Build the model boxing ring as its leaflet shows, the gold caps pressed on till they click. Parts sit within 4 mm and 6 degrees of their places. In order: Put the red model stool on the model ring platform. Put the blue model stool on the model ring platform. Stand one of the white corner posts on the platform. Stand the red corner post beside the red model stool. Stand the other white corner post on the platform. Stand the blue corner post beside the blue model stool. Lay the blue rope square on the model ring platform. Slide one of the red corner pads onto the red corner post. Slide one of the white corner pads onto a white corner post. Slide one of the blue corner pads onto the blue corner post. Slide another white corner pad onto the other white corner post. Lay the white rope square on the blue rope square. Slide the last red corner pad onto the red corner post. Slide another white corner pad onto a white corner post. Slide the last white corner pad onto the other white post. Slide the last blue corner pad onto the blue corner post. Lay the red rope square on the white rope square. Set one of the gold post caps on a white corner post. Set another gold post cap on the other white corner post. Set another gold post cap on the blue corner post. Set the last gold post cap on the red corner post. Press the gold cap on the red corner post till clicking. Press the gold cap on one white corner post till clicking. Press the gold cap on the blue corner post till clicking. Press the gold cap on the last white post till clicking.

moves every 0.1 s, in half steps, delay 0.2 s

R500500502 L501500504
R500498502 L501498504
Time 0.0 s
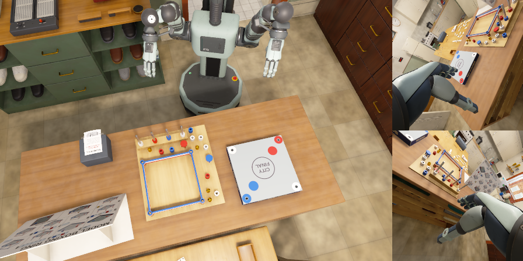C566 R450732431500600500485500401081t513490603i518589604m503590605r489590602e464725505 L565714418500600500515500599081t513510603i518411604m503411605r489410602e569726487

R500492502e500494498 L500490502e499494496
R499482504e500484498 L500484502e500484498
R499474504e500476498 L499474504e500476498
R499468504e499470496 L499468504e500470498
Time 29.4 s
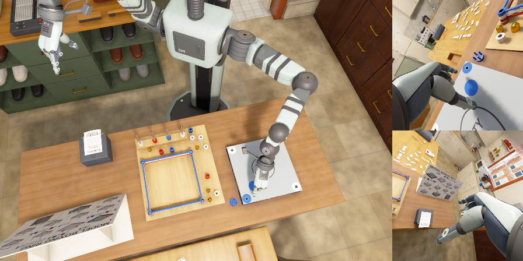C566 R401653376500600500462500407061t513489603i513589604m505536563r492534555e432645445 L555767308499600500513500599056t513507604i515412604m505464567r492466556e596704388

L496494501500502498500t500493501i500503501
L487488498499502494500t500489501i500506501m500499499
L474480493497506486500t500489501i500509501
L463474489496510478500t500490500i500510500
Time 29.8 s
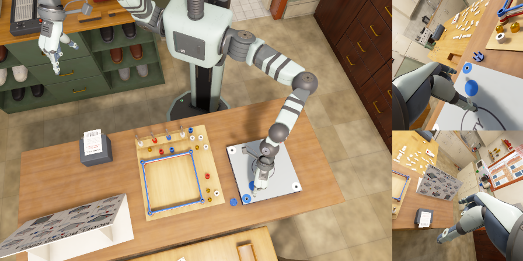C566 R401653376500600500462500407061t513489603i513589604m505536563r492534555e432645445 L554766307501600500514500599053t513504605i513415605m505464562r492466556e595704387

L457476486495514472500t500490500i500507499
L455486486494516469500t500496500
L457496486491516465500t500495500i500504499
L459506487489516465500
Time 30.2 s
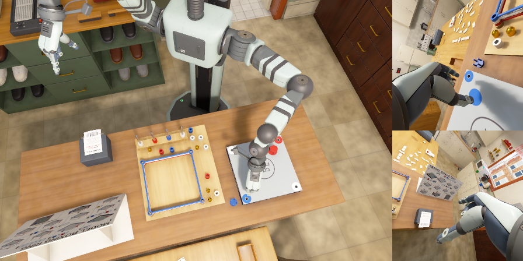C566 R400653376500600500462500407061t513489603i513589604m505536563r492534555e432645445 L547762304516599496521500598037t513494605i513426606m505463563r492466556e589700382

L461514489489516465500t500499500i500501500
L462522491489518465500t500495500i500506500m500500499r500500499
L459528489488518468500t500499500i500502500m500500499r500501500
L457532490486516468500t500498500i500504500r500500499
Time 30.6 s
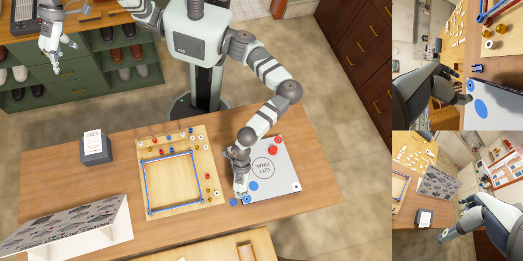C566 R401653376500600500462500407061t513489603i513589604m505536563r492534555e432645445 L539765301542589485534500594032t513491605i513429605m505463563r492466556e575698374

L457534488486516468500t500501500i500499500m500500501r500500501
L457536488487516472500m500500501e438524475
L463534489488512478500e448528481
L474528493491508485500
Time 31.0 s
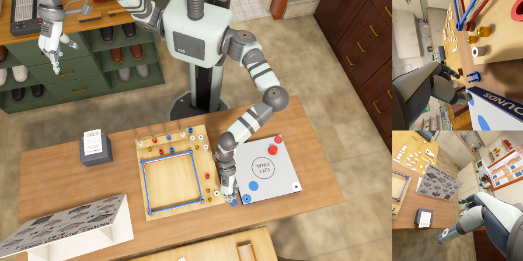C566 R400653376500600500462500407061t513489603i513589604m505536563r492534555e432645445 L532771297557578473544500590030t513489605i513432605m505463562r492466555e565699369

L485518497
hold
L498500502
hold
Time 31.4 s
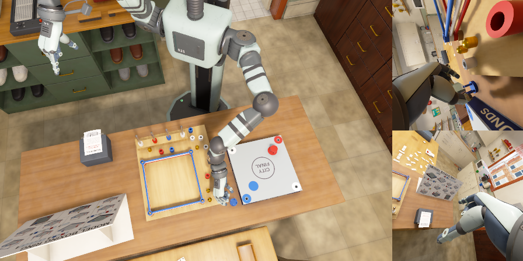C566 R400653376500600500462500407061t513489603i513589604m505536563r492534555e432645445 L527776295562571466548500588031t513490605i513431605m505463563r492466556e557703366

hold
L504506499500500498500
L509516496
L520526490
L528532487
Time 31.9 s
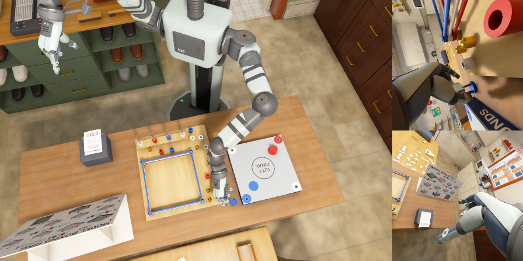C566 R400653376500600500462500407061t513489603i513589604m505536563r492534555e432645445 L528778294562570466548500588031t513490605i513431605m505463563r492466556e556704366

L528528489
L519518494498500500500
L508510499
L500508502
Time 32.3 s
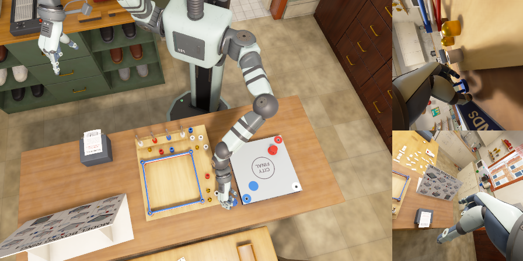C566 R401653376500600500462500407061t513489603i513589604m505536563r492534555e432645445 L533784292562570466548500588031t513490605i513431605m505463563r492466556e558707366

L500508502
hold
hold
Lt503500500
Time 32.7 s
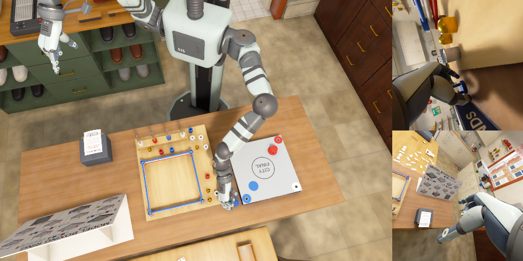C566 R400653376500600500462500407061t513489603i513589604m505536563r492534555e432645445 L533784291562570465548501588031t511491605i512431605m505463563r492466556e558707366

Lt503498500i501502500
L510506500t502495500i501505500
L516506499t502491500i501509500
L516506499t502488500i501512500
Lt502489500i501511500
Lt502496499i501505499m500500499r500500499
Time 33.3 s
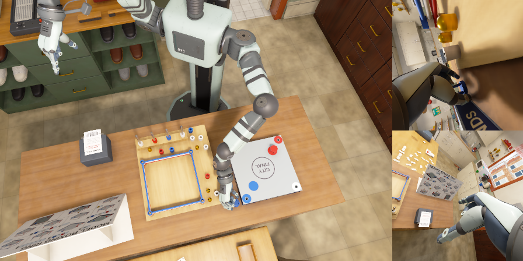C566 R400653376500600500462500407061t513489603i513589604m505536563r492534555e432645445 L534784291562570465548501588025t511487604i512435605m505463563r492466556e559707367

Lt503492498i502510498m500500497r500500497
Lt503489497i503514497
Lm500500497
Lm500500497r500500498
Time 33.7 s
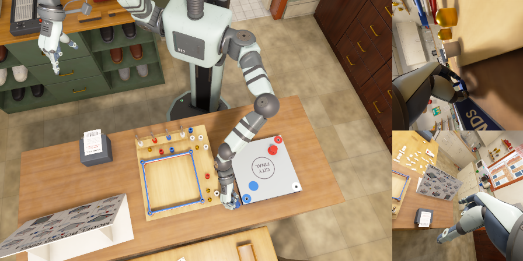C566 R400653376500600500462500407061t513489603i513589604m505536563r492534555e432645445 L535784290562570465548501588017t511481604i512439605m505463562r492466555e559707367

L503506506r500500498
L503496506m500500497r500500498
L503482506r500500498
L501458504
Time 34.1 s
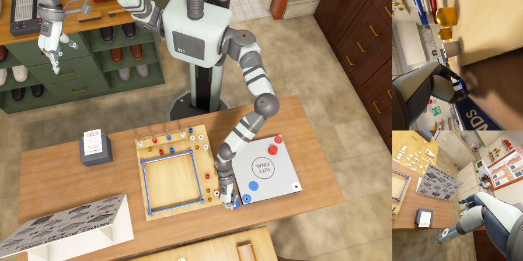C566 R400653376500600500462500407061t513489603i513589604m505536563r492534555e432645445 L535784290562570465548501588015t512479603i512440605m505463558r492466552e559707367

L501436504502500502500t500494499i500508498m500500498r500500498e518474509
L506430511506500509500t499497500i499505499
L515438515509500517500r500499499
L520454519512500522500i501504499m500500501
